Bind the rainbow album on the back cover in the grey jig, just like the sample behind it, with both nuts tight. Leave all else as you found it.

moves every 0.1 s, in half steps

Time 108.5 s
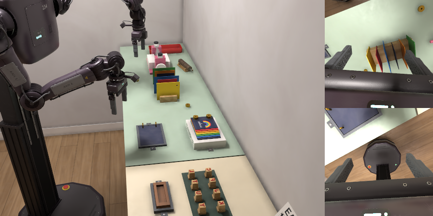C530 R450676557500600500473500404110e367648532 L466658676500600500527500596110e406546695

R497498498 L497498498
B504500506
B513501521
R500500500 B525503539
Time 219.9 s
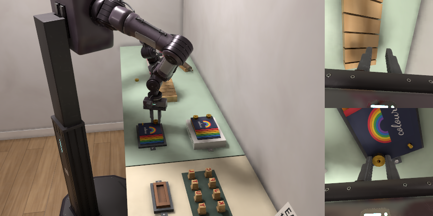C530 R489717589500600500404500530025e511601532 L505697673546585525586450512028e430600710

R498500499500616500500
R498500499500616500500
R497500498500616500500e495506494
R497500498500616500500
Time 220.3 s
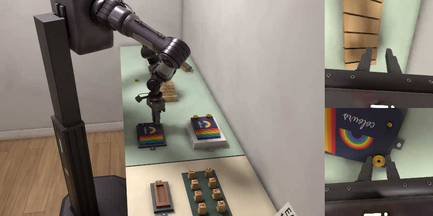C530 R489717588500600500462500593025e509603529 L504697673546585525586450512028e430600710

R497500498500616500500
R496500499501618498500
R496500499501616498500
R496500499500616500500
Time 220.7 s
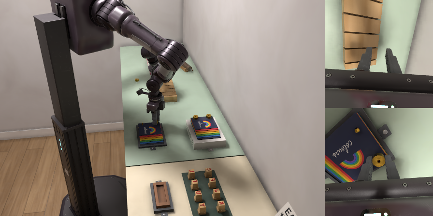C530 R489717588500600500547500588025e506605527 L505697673546585525586450512028e430600710

R494500501500616500500e495506496
R494500501500616500500
R494500501500616500500
R496500502501618498500
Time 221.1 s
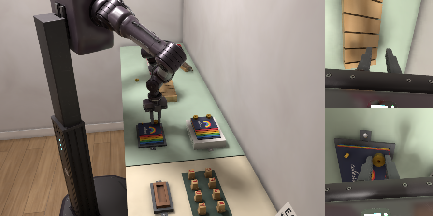C530 R488717587500600500598500520025e504606525 L505697673546585525586450512028e430600710

R495500504500616500500
R495500504500616500500e496508499
R496500505501616498500
R496500505500616500500
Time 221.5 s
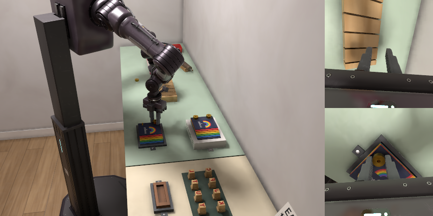C530 R488717587500600500577500437025e503608524 L504697673546585525586450512028e430600710

R496500505500616500500
R498500503501614498500
R499500504500596500500
R499500504500578500500e498506503
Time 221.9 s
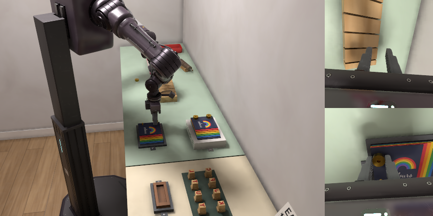C530 R487717588500600500507500400025e500610522 L504697673546585525586450512028e430600710

R499500504500570500500
R499500502500550500500e488512496
R499500502500522497500
hold
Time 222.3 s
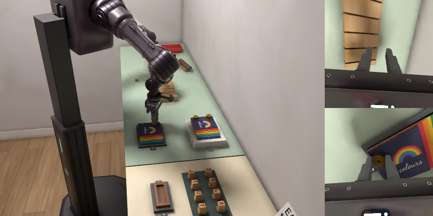C530 R488717588500600500471500404025e498611522 L504697673546585525586450512028e430600710

R499500502500500500500
hold
R499500502500500500510
R499500502500500500508
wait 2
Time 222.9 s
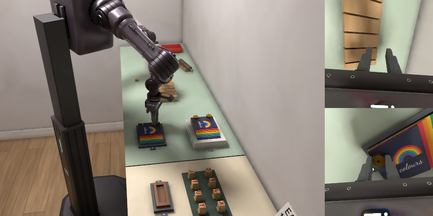C530 R488717588500600500470500405029e498611522 L504697673546585525586450512028e430600710

hold
hold
R496498499
R496498499500470500500
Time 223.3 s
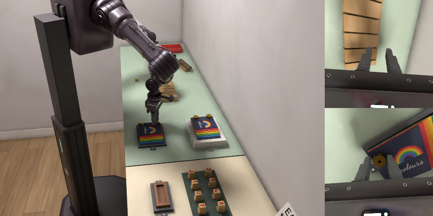C530 R488717588500600500473500404033e498611522 L505697673546585525586450512028e430600710

R497498498500426500500
R497498498500400500500
R498498499500392500500
R498500499500390500500
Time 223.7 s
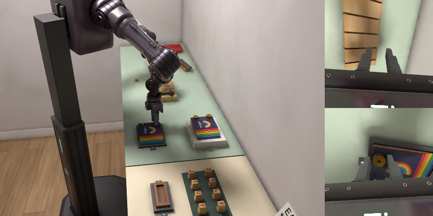C530 R488717588500600500546500411033e500610522 L504697673546585525586450512028e430600710

R498500499500390500500
R498498499501390498500
R500498497501390498500
R500498497500390500500e514490511
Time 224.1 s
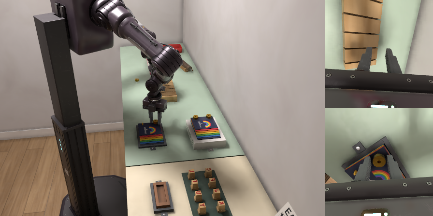C530 R488717587500600500597500474033e501608523 L504697673546585525586450512028e430600710

R500500500498390499500
R502500501498390499500
R499498502500390500500
R499498502500390500500
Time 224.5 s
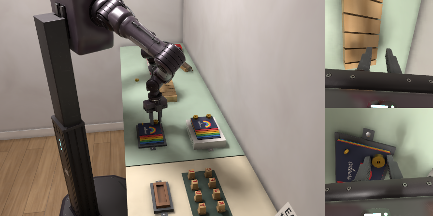C530 R489717588500600500584500554033e504607525 L505697673546585525586450512028e430600710

R500498500500390500500
R499498502500390500500e513492512
R497500500500390500500
R498500503500390500500
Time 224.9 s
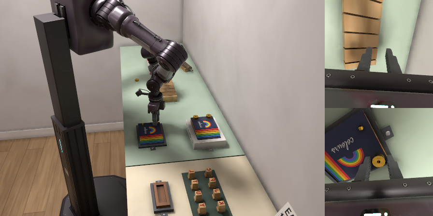C530 R489717588500600500516500599033e506605527 L505697673546585525586450512028e430600710

R498498503500390500500
R498498503500390500500
R496498502500390500500
R496498502500392500500e515490514
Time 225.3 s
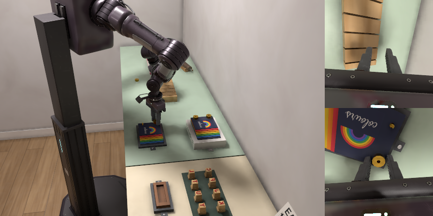C530 R489717588500600500438500578033e508604529 L504697673546585525586450512028e430600710

R496498502500392500500
R496498502500390500500
R494500501500390500500
R494500501500390500500
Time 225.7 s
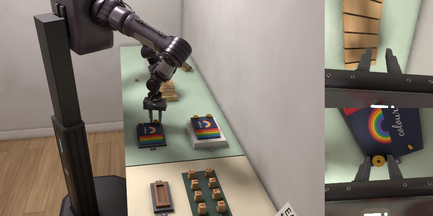C530 R488717589500600499400500507033e510602531 L505697673546585525586450512028e430600710

R496498499500390500500
R496498499500390500500
R496498499500390500500e512488517
R496498499500390500500
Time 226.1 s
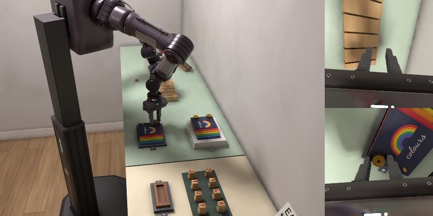C530 R488717588500600500428500430033e512600534 L505697673547585525586450512028e430600710

R497498500500392500500
R496500499500420500500
R497500498500464500500
hold
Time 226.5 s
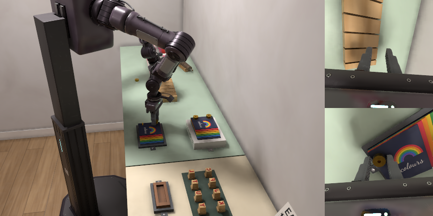C530 R488717588500600500468500405033e513599535 L505697673546585525586450512028e430600710

R497498500
R497498500500500500467
hold
hold
hold
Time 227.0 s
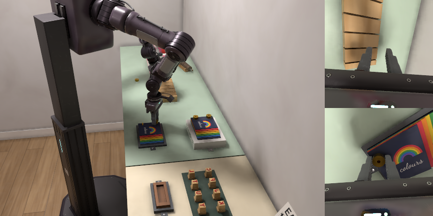C530 R488717588500600500468500405025e513599535 L504697673546585525586450512028e430600710

hold
R499498502500530500500
R498498503500574500500
R498498503500602500500
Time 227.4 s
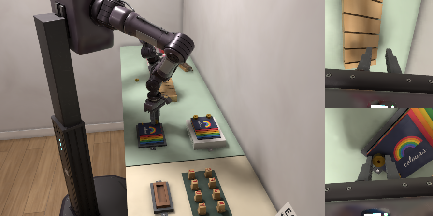C530 R488717588500600500436500423025e513600534 L505697673546585525586450512028e430600710

R499498502500608500500
R499498502500610500500e495508494
R499498502500610500500
R499498502500610500500
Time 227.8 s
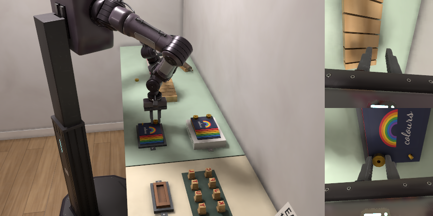C530 R488717589500600500400500495025e511602532 L504697673546585525586450512028e430600710

R500498500500610500500
R500498500500610500500
R500498500500610500500
R500498500500610500500
